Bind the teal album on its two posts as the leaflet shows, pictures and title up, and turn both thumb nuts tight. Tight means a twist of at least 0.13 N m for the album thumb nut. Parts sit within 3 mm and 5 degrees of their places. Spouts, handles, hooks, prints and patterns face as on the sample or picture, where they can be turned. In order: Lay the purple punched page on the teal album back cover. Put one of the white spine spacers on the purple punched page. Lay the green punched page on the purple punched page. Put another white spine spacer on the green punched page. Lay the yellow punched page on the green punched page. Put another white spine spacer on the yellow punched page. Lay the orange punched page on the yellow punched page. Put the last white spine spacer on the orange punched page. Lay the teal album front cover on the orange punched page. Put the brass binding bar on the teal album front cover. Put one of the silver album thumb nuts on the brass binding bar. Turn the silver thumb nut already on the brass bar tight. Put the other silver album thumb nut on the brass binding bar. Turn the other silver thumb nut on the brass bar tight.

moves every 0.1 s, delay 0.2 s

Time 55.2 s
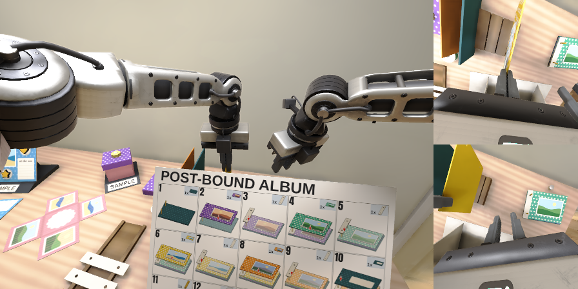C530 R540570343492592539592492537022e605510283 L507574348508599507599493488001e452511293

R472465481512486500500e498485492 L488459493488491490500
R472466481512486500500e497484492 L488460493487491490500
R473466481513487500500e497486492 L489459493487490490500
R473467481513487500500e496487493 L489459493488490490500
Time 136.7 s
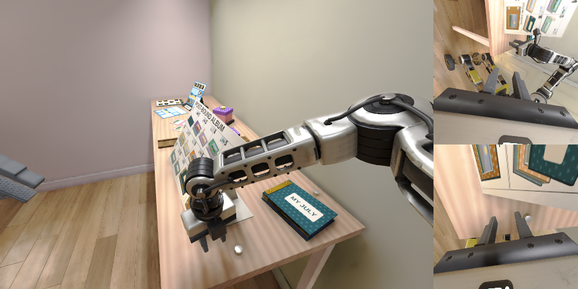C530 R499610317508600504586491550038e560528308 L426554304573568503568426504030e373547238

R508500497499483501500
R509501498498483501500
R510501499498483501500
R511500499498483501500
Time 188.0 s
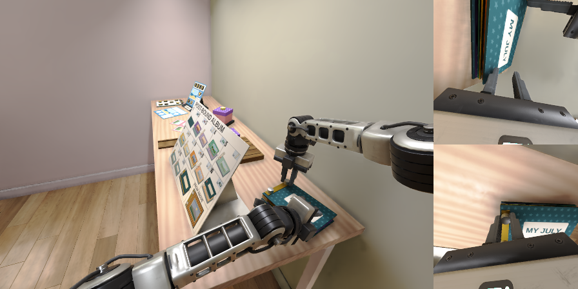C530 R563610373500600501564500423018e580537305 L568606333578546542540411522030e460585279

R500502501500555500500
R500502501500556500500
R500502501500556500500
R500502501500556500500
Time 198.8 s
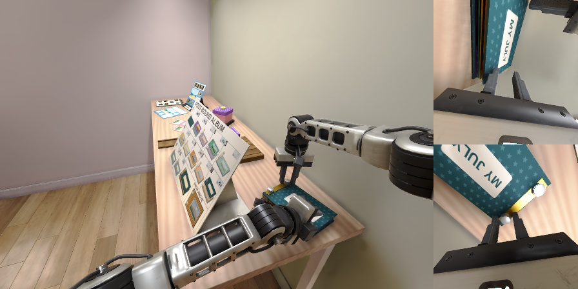C530 R563609373500600500400500501029e581540305 L568606333578546542540411522030e460585279

R500501501500553500500
R500501501500555500500
R500501500500556500500
R500501500500555499500
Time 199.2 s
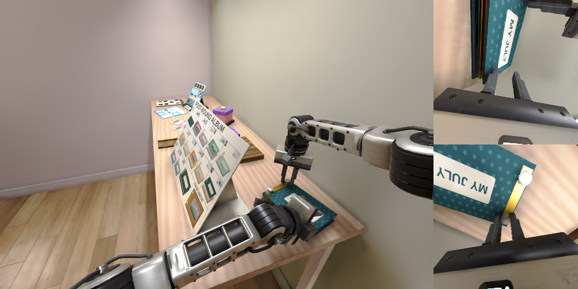C530 R563610373500600500414500551019e580540305 L568606333578546542540411522030e460585279

R500501500500555499500
R500501500500555500500e498495502
R500501500500555500500
R500501500500555499500
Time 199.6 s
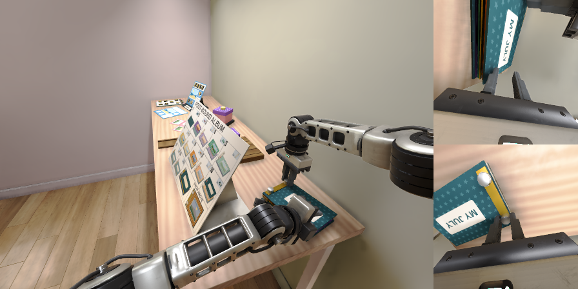C530 R563610373500600500479500598019e581540305 L568606333578546542540411522030e460585279

R500501500500556499500
R500501500500556500500
R500501500500555500500
R500501500500555499500
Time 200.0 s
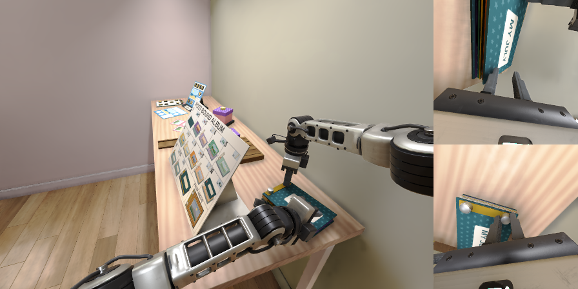C530 R563610373500600500558500581019e580539305 L568606333578546542540411522030e460585278

R500501500500555500500
R500501500500555500500
R500501500500555499500
R500501500500556499500
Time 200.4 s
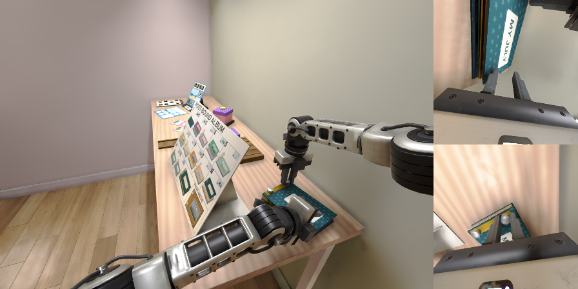C530 R563610373500600500599500512019e580538305 L568606333578546542540411522030e460585278

R500501501500556500500
R501501500500555500500
R501501500500555499500
R501501500499555500500e496495502
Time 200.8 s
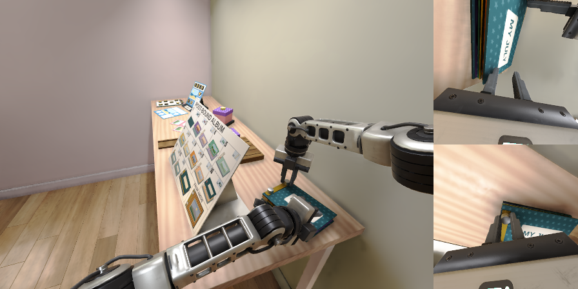C530 R563610373500600500576500435019e580538305 L568606333578546542540411522030e460585278

R500501501500555500500
R500501501500556499500
R500501500500556500500
R500501500500555500500
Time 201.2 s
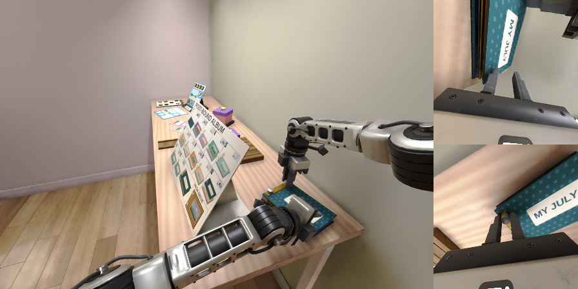C530 R563611373500600500504500400019e579537305 L568607333578546542540411522030e460585278

R500501500500555500500
R500501500500551500500
R500501500500532500500
R500501500500512500500
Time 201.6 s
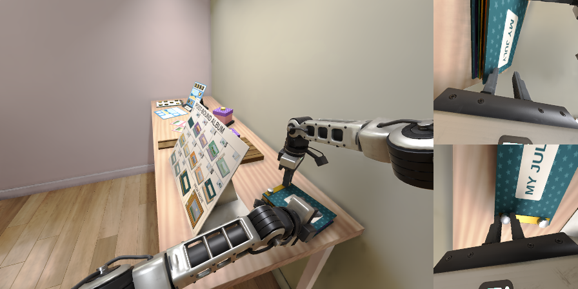C530 R563611373500600500429500430019e579536305 L568607333578546542540411522030e460585278

hold
hold
R500501500500496500510
R500501500500490500500
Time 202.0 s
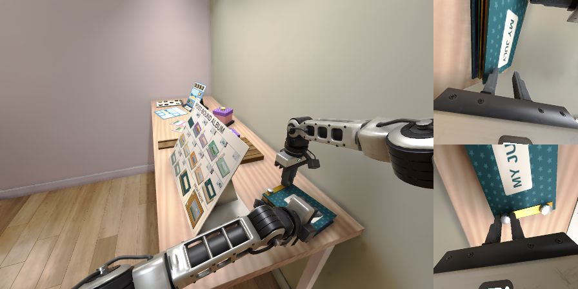C530 R563611373500600500412500453019e579536305 L568607333578546542540411522030e460585278

R500501500500476500500
R501500501500461500500
R500500501500451500500
R500500501500447500500
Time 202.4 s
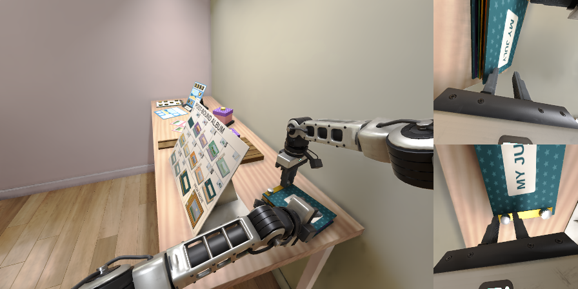C530 R563611373500600500422500438029e579536305 L568607333578546542540411522030e460585278

R500500500500445500500
R501500500500444500500
R500500500499444500500
R501500501500445500500
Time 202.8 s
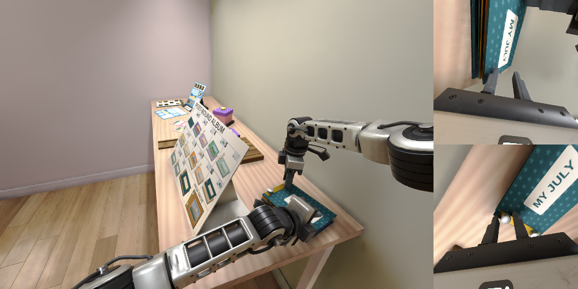C530 R563611373500600500487500401029e579537305 L568607333578546542540411522030e460585278

R500500501500445500500
R500501500500445500500
R500501500500445500500
R500501500500445500500
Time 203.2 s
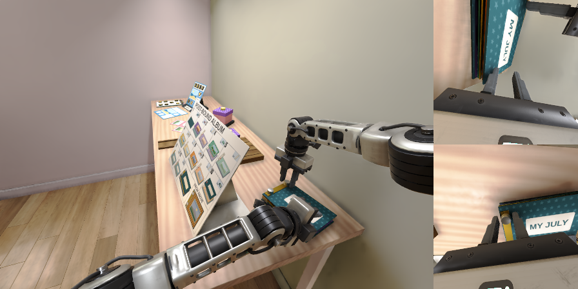C530 R563611373500600500565500424029e580538305 L568607333578546542540411522030e460585278

R500500500500445500500
R500500500500445500500
R501500500500444500500
R500500500499444500500
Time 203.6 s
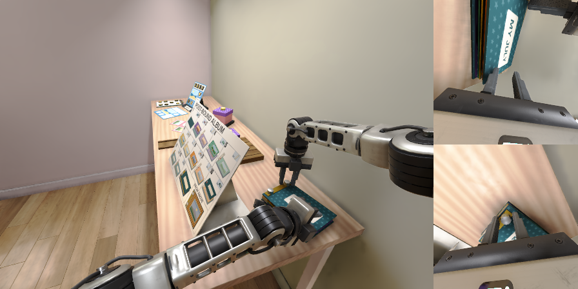C530 R563611373500600500600500496029e580539305 L568607333578546542540411522030e460585278

R500500501499445500500
R500501501500445500500e499499501
R500501500500445501500
R500500500500445501500
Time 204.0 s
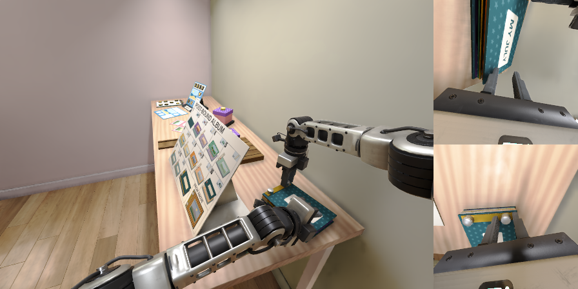C530 R563611373500600500570500571029e580540305 L568607333578546542540411522030e460585278

R501500500500445500500
R500500500500444500500
R500500500500444500500
R500501500500445500500
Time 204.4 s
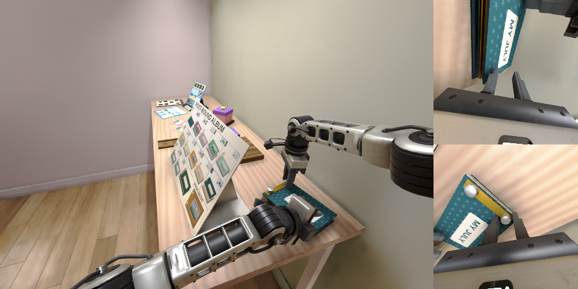C530 R563610373500600500495500600029e581540305 L568606333578546542540411522030e460585278

R500501500499445500500
R500501500499445500500
R500500501500445500500
R500500501500448500500
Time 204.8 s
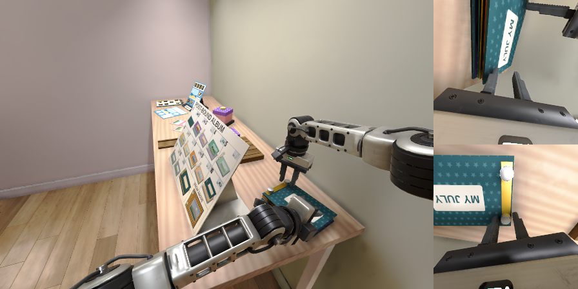C530 R563610373500600500423500564029e581541304 L568606333578546542540411522030e460585278

R500500500500468500500
R500500500500492500471
R500500500500521500500
R500500501500544500500e498497501
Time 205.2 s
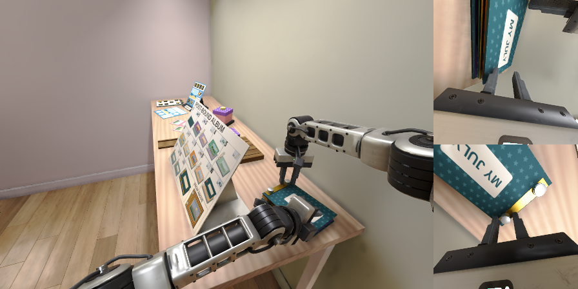C530 R563610373500600500400500501029e581541304 L568606333578546542540411522030e460585278

R500500501500554500500
R500500501500555500500
R500500501500555500500
R500500500500555500500
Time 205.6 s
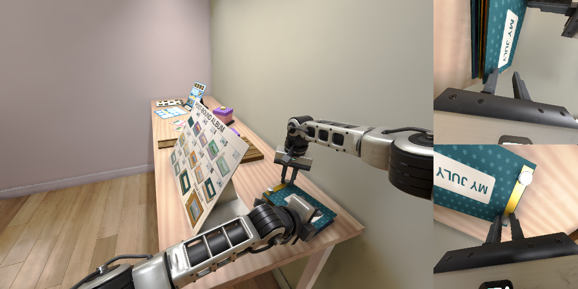C530 R563610373500600500414500551018e580541305 L568606333578546542540411522030e460585278

R500500500500555500500
R500500500500556499500
R500500500500556499500
R500500500500555499500e498495501
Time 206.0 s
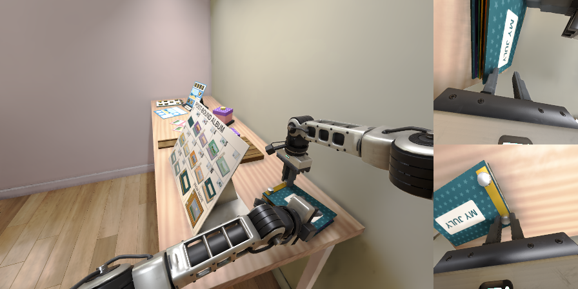C530 R563610373500600500479500598018e581540305 L568606333578546542540411522030e460585278

R500500500500555499500
R500500500500555499500
R500500500500555499500
R500500500500555499500
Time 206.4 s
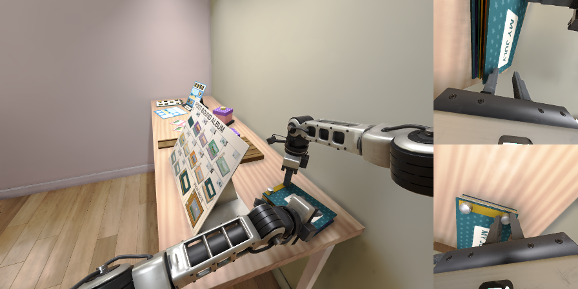C530 R563610373500600500558500582018e580539305 L568606333578546542540411522030e460585278

R501500500500556499500
R501500500500556499500
R501500500499555499500
R501500500499555500500
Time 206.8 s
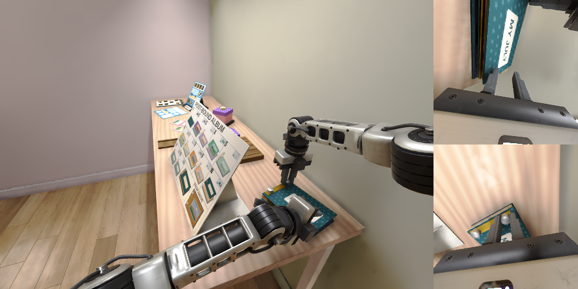C530 R563610373500600500599500512018e580538305 L568606333578546542540411522030e460585278

R501500500500555500500
R500500500500555499500
R500500500499556500500e496496502
R500500500500556500500
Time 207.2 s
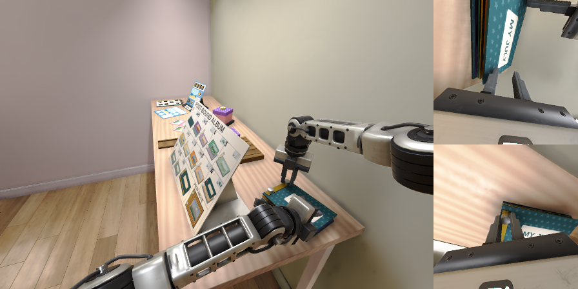C530 R563610373500600500577500436018e580538305 L568606333578546542540411522030e460585278

R500500500500555500500
R500500500499555500500
R500500500500555500500
R500500500500555500500
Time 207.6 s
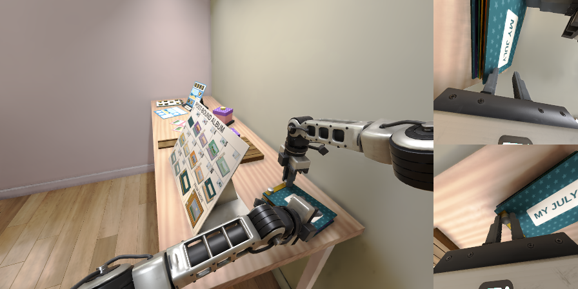C530 R563610373500600500504500400018e580537305 L568606333578546542540411522030e460585278

R500500500499555500500
R500500500500552500500
R500500500500533500500
hold
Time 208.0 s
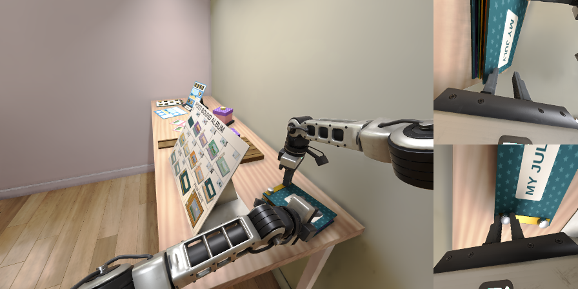C530 R563610373500600500429500429018e579536305 L568606333578546542540411522030e460585278

hold
hold
R500500500500497500511
R500500500500491500500
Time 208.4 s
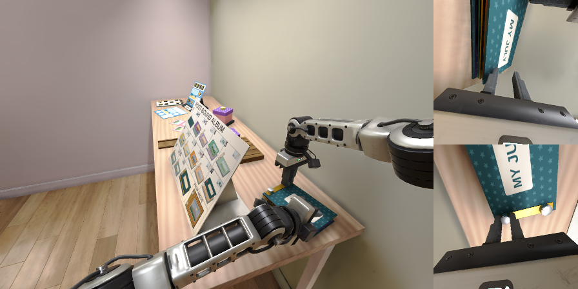C530 R563610373500600500412500453018e579536305 L568606333578546542540411522030e460585278

R500500500499477500500
R500501500499463500500
R500501501500454500500
R501500500500450500500
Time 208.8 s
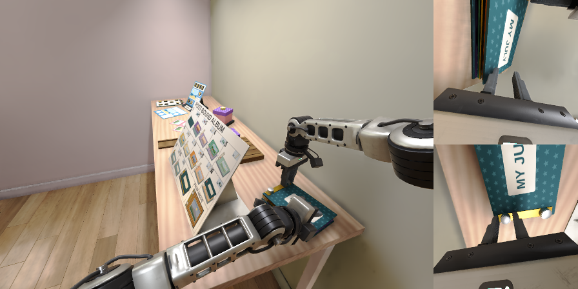C530 R563610373500600500421500438029e579536305 L568606333578546542540411522030e460585278

R500500500500449500500
R500501500500448500500
R500501500500448500500
R500500500500448500500e500498501
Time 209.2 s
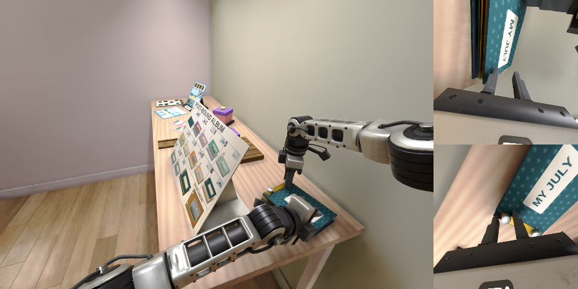C530 R563610373500600500482500402029e579537305 L568606333578546542540411522030e460585278

R500500500500448500500
R500500501500448500500
R501501500500449500500
R500500501500449500500
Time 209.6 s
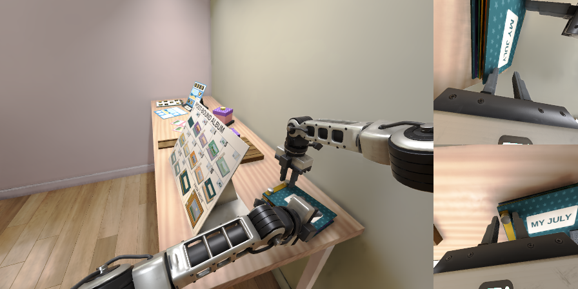C530 R563610373500600500556500417029e579537305 L568607333578546542540411522030e460585278

R501500500500448500500
R500500500499448500500
R500501500499448500500
R500501501500448500500
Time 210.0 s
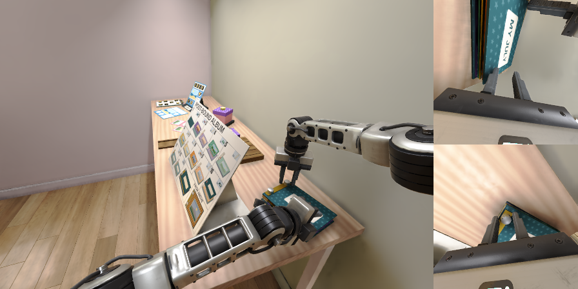C530 R563610373500600500598500480029e580538305 L568607333578546542540411522030e460585278

R500500500500448500500
R500500500500448501500
R500500500500448501500
R501500500500449500500
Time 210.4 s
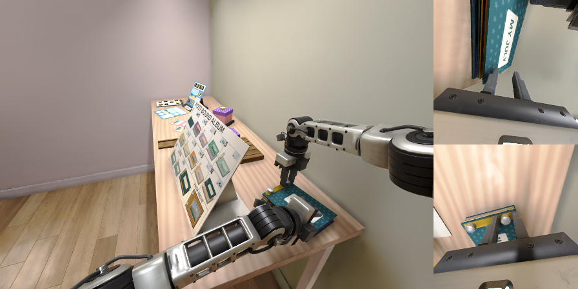C530 R563611373501600500584499555029e580540305 L568607333578546542540411522030e460585278

R500500500500449500500
R500501500500448500500
R500501501500448500500
R500501500500448500500
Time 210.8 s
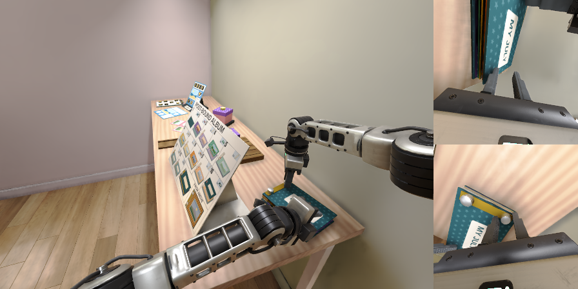C530 R563610373500600500522500598029e581540304 L568607333578546542540411522030e460585278

R500500500499448500500
R500500500499448500500
R499500501500448500500e499499500
R500500500500452500500
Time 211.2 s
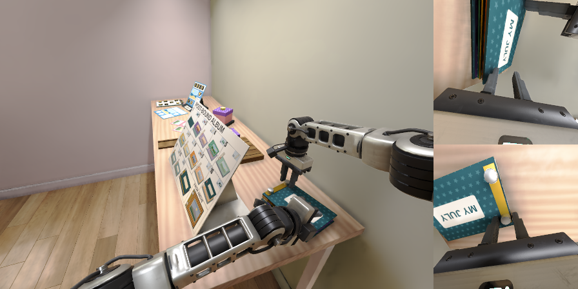C530 R563611373500600500447500585029e581541304 L568607333578546542540411522030e460585278

R501500500500470500500
R500500500500493500486
R500500501500521500500
R500500501500542500500
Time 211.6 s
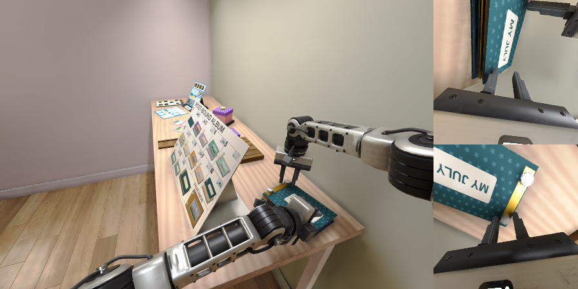C530 R563610373500600500407500535029e581541304 L568607333578546542540411522030e460585278

R500500501500552500500
R500500501500554500495
R500500501500554500500
R500500501500554500500e499496500
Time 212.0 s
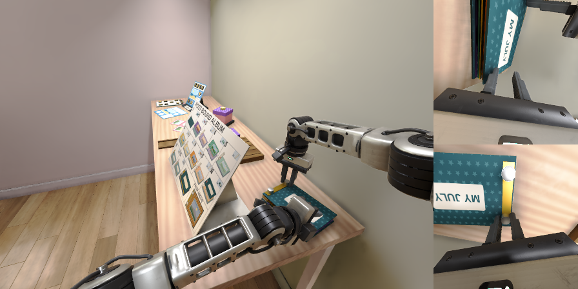C530 R563611373500600500436500576019e580541305 L568607333578546542540411522030e460585278

R500500500500553499500
R500500500500553499500
R500500500500554500500
R500500501501554500500
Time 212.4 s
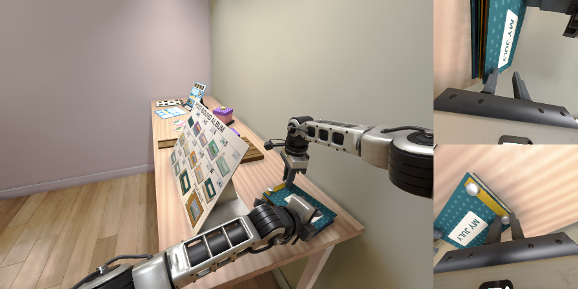C530 R563610373500600500510500599019e580540305 L568606333578546542540411522030e460585278

R500500501501553500500
R500500500500553500500
R500500500500554499500
R500500500500554499500
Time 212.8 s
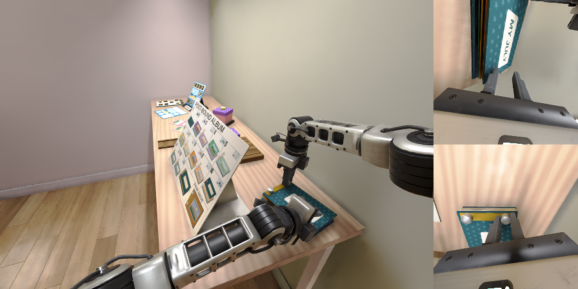C530 R563610373500600500579500562019e580540305 L568606333578546542540411522030e460585278

R500500500500554500500
R500500500500553500500e498495501 Le500500500
R500500500500553499500
R500500500500554500500
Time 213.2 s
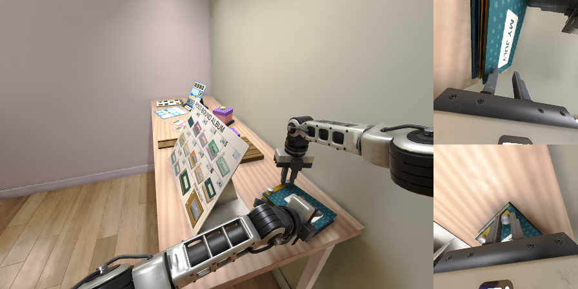C530 R563610373500600500599500486019e580539305 L568606333578546542540411522030e460585278

R500500500500554500500
R500500500500554500500
R500500500500554500500
R500500500500550500500
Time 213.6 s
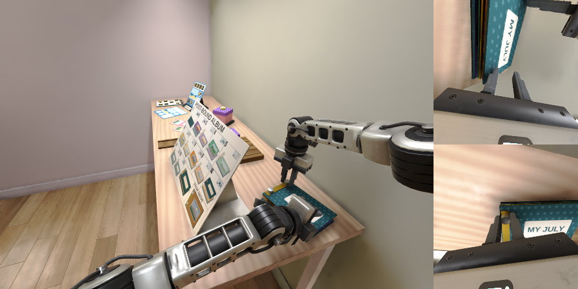C530 R563610373500600500559500419019e580537305 L568606333578546542540411522030e460585278

R500500500500531500500
R500500500500512500500
hold
hold
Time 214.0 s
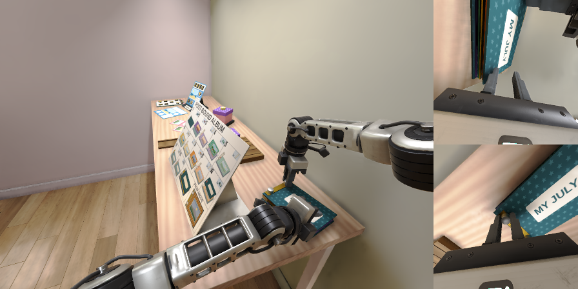C530 R563610373500600500497500400019e579537305 L568606333578546542540411522030e460585278

R500500501500518500500
R500500501500537500500
R500500500500545500500
R500500500500545500500
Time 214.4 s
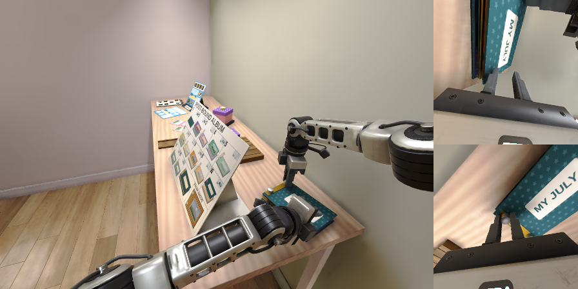C530 R563610373500600500484500401019e579537305 L568606333578546542540411522030e460585278

R500500500500545500500
R500500501500542500500
R500500501500527500500
hold
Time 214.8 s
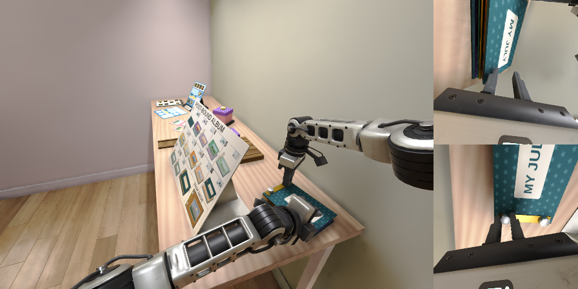C530 R563610373500600500426500432019e579536305 L568606332578546542540411522030e460585278

hold
hold
R500500500500500500510
hold
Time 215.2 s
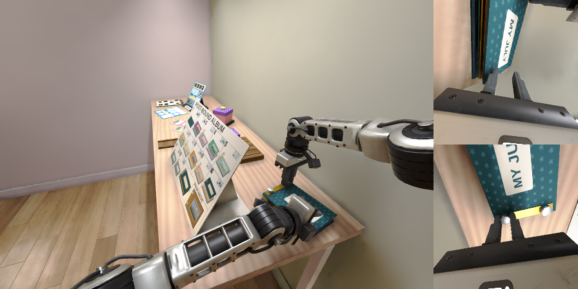C530 R563611373500600500413500451019e579536305 L568606333578546542540411522030e460585278

hold
hold
R501501500500488500500
R501501500500467500500
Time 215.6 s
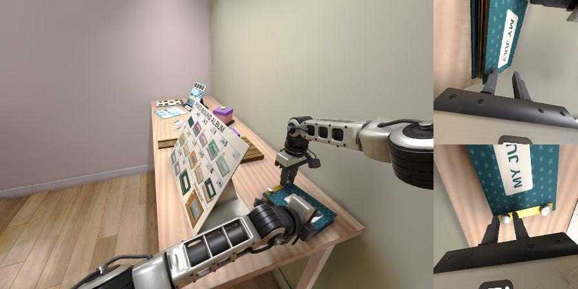C530 R563610373500600500413500451029e579536305 L568606333578546542540411522030e460585278

R500501500499452500500e498500501
R499500501499447500500
R499500501500446500500
R500501500500446500500
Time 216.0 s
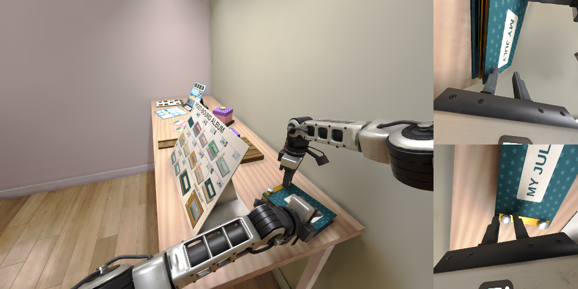C530 R563611373500600500448500414029e579537305 L568607333578546542541411522030e460586278

R501501500500446500500
R500500500500446500500
R501500500500446500500
R500500500500446500500
